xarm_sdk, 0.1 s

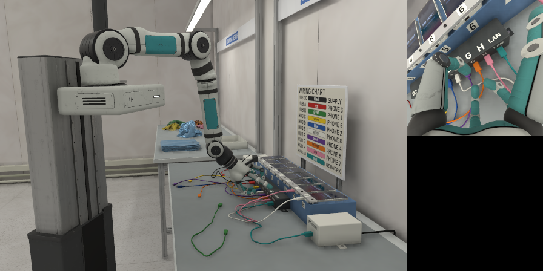R 466 450 916, 65 28 -71, -65 -28 -71, 34, tips 0 -25 132, 112 -36 129, 14 20 133, -15 20 132, -112 -37 130. Base. Camera 636 -948 1366, -27 95 -16, 96 27 -3
arm.set_servo_cartesian([466.2, 450.4, 915.8, -135.0, 0.0, -66.5])
arm.set_gripper_position(184)
arm.move_thumb(0.0, -25.5, 132.4)
arm.move_index(112.3, -36.3, 129.0)
arm.move_middle(14.3, 20.2, 132.6)
arm.move_ring(-14.5, 20.4, 132.3)
arm.move_little(-112.4, -36.5, 129.6)
base.move(0.0, 0.0, 0.0)

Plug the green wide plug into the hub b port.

arm.set_servo_cartesian([466.3, 450.7, 915.7, -135.1, 0.0, -67.0])
arm.set_gripper_position(180)
arm.move_thumb(0.0, -25.2, 132.4)
arm.move_index(112.4, -36.4, 129.4)
arm.move_middle(13.7, 19.1, 132.6)
arm.move_ring(-14.0, 19.8, 132.3)
arm.move_little(-113.2, -36.5, 128.8)
base.move(0.3, 0.1, 0.0)
